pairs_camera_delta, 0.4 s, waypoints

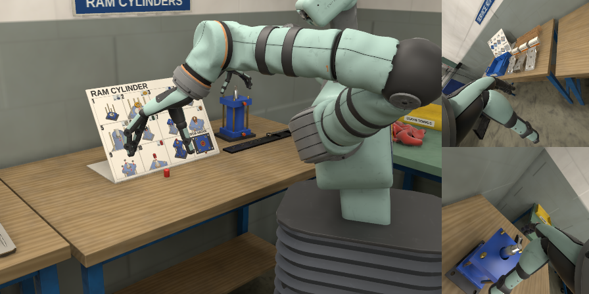R 54 -217 1806, -1 95 32, 81 -18 56, 81, tips 14 -20 99, 18 107 91, 4 106 94. L -102 3 800, -1 94 33, 100 1 3, 81, tips 13 10 103, 18 -89 104, 3 -90 105. Base. Camera 576, 1 -94 -33

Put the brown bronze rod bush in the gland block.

R: position x=+22 y=-41 z=-41 rotation rx=+0.0 ry=+0.1 rz=-0.1 thumb thumb_x=-1 thumb_y=-4 thumb_z=-3 index index_x=+0 index_y=-3 index_z=+4 middle middle_x=+0 middle_y=-3 middle_z=+3 | L: position x=+0 y=+0 z=+0 | base forward=+0 left=+0 turn_left=+0.0
